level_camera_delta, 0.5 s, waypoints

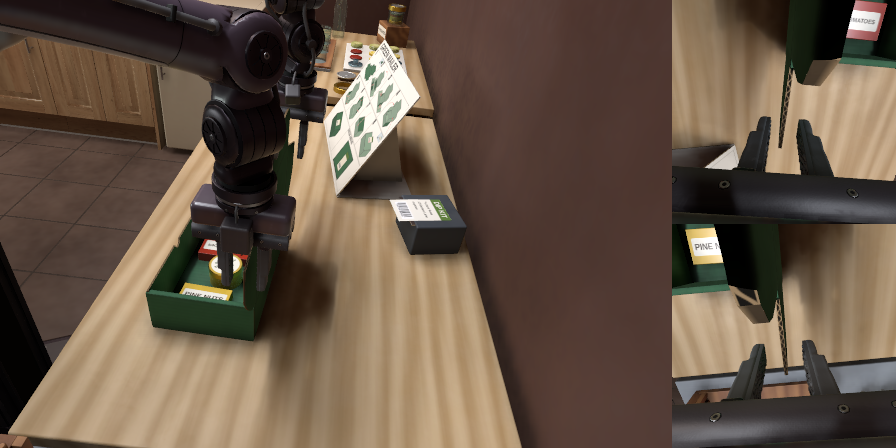R -72 415 424, -1 100 0, 100 1 -9, 34. L -40 416 778, -1 100 0, -100 -1 9, 24. Base. Camera 608, 6 60 80, 99 -11 0

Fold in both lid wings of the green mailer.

R500505509499500501466 L497505492500500500476 B500500500
